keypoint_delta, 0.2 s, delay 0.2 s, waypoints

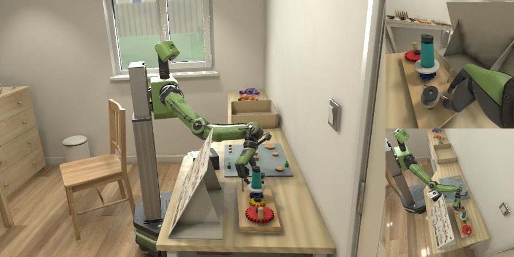R 206 682 1260, 21 93 -31, -83 0 -55, 9, tips 15 30 124, 15 64 125, 6 43 75, -10 40 66. Base. Camera 737, -2 32 95, 100 6 0

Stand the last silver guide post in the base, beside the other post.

R502512491507500506501500498t500500500i499500500m500500499r500500500 B500500500
